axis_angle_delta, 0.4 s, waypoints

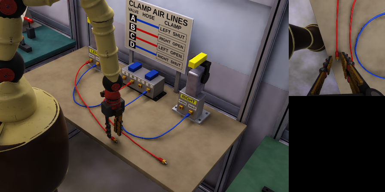R 364 -178 917, 0 0 -100, 97 -23 0, 32. Base. Camera -374 -882 1901, 64 47 -60, 63 -78 5

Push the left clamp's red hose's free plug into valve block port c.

position: 0.1 0.6 -3.4; rotation: 0.26 -0.47 0.85 1.3
base: 0.0 0.0 0.0
